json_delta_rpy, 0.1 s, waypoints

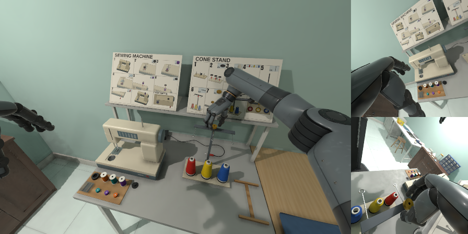R 656 -228 322, 0 0 -100, -31 95 0, 37, tips 17 20 123, 26 73 125, 6 73 124, -13 40 67. L 359 299 519, 6 -4 -100, -100 -7 -5, 96, tips 17 13 122, 29 -106 123, 6 -107 125, -18 -107 121. Base. Head -3 34. Camera 139 -5 727, 83 -4 -56, -5 -100 0

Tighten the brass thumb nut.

{"right": {"position": {"x": 0.1, "y": 0.2, "z": 0.3}, "rotation": {"roll": 0.0, "pitch": 0.0, "yaw": -0.6}, "grip": 0.25, "thumb": {"thumb_x": 0.0, "thumb_y": 8.2, "thumb_z": -0.4}, "index": {"index_x": -0.4, "index_y": -6.6, "index_z": -0.4}, "middle": {"middle_x": 0.0, "middle_y": -5.9, "middle_z": -0.4}, "ring": {"ring_x": 0.0, "ring_y": 0.0, "ring_z": 0.1}}, "left": {"position": {"x": 0.0, "y": 0.0, "z": -1.1}, "rotation": {"roll": 0.0, "pitch": 0.0, "yaw": 0.3}}, "head": {"pan": -0.2, "tilt": 0.1}}
